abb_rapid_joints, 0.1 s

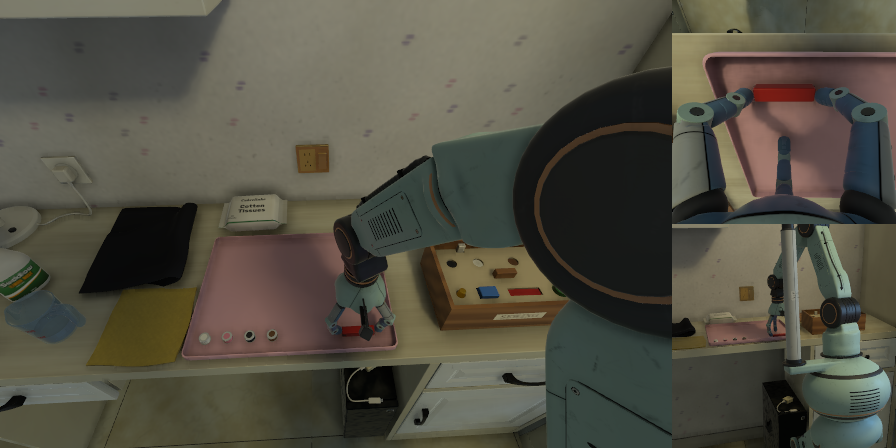R joints -21 16 119 -6 37 -34, 364 147 25, -1 0 -100, 50 87 -1, 78, tips 0 -47 147, 41 24 147, -41 24 146. Torso joints 208. Base. Head -3 46. Camera 57 206 617, 70 -3 -72, -5 -100 0
MoveAbsJ [-21.0,15.7,118.6,-6.2,36.7,-34.4], vmax, fine, tool0;
g_MoveTo 78.0;
Set_thumb [0.0,-46.8,146.7];
Set_index [40.9,23.7,146.6];
Set_middle [-40.5,23.6,146.3];
Set_torso [207.7];
Set_base [0.0,0.0,0.0];
Set_head [-2.8,45.7];

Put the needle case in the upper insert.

MoveAbsJ [-21.0,16.0,118.6,-6.3,36.4,-34.4], vmax, fine, tool0;
g_MoveTo 68.1;
Set_thumb [0.0,-41.7,146.7];
Set_index [36.4,20.8,146.6];
Set_middle [-36.1,20.7,146.3];
Set_base [0.0,0.1,0.0];
